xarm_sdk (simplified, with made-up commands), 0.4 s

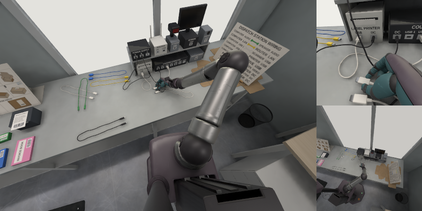R 584 93 14, -8 67 -74, 99 12 0, 4, tips 16 33 125, 15 60 126, 7 44 67, -10 41 59, -21 40 54. Base. Head -6 61. Camera 8 146 754, 48 -5 -87, -11 -99 0
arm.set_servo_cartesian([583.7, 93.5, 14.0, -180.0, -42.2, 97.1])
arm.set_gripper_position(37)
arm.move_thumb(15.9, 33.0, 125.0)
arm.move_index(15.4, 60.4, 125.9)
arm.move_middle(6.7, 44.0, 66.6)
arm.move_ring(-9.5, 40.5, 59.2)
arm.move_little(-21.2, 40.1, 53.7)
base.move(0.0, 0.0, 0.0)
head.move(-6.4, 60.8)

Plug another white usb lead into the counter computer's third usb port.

arm.set_servo_cartesian([533.1, 80.9, 34.7, -180.0, -42.2, 97.2])
arm.set_gripper_position(0)
arm.move_thumb(16.0, 47.1, 120.9)
arm.move_index(17.5, 46.4, 121.9)
arm.move_middle(6.7, 45.2, 63.5)
arm.move_ring(-10.5, 41.5, 57.2)
arm.move_little(-21.2, 41.1, 51.7)
